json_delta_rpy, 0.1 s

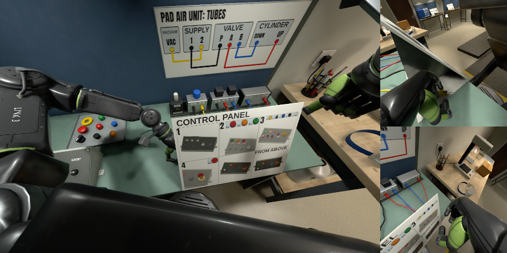R 341 -238 322, 0 24 -97, 56 -80 -20, 14, tips 17 27 106, 17 68 107, 6 43 74, -10 40 66, -21 39 60. L 257 87 34, -39 -1 -92, -3 100 0, 14, tips 18 -26 106, 17 -68 108, 7 -44 74, -10 -40 66, -21 -39 60. Base. Head 10 55. Camera 93 12 550, 56 10 -82, 17 -99 0

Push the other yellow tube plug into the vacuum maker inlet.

{"left": {"position": {"x": -0.3, "y": -1.3, "z": -0.9}}}
